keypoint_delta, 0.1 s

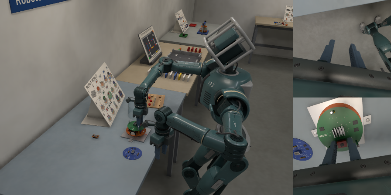R -9 893 1321, 0 100 0, 35 -1 94, 27. L 92 797 943, 1 100 0, 66 -1 75, 37. Base. Camera 1819, 2 48 88, 100 -4 0

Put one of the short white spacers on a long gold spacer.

R500500500497500491503500509 L500500500 B500500500
